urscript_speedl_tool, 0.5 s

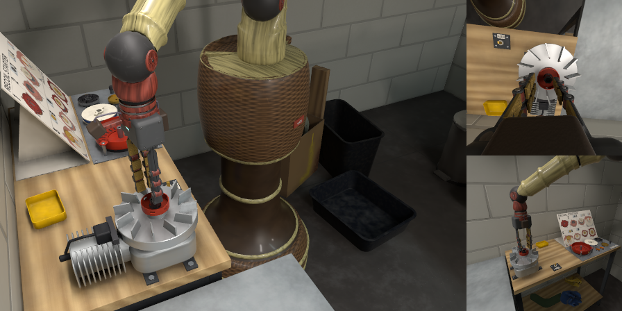R -166 556 666, 0 100 1, 55 0 -83, 41. Base. Camera 718, 0 58 81, 100 0 0

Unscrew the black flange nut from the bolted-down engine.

speedl(in_tool([0.015, 0.010, 0.000, 0.00, 0.01, 2.02]), a=5)
rq_move(177)
set_base([0.000, 0.000, 0.000])
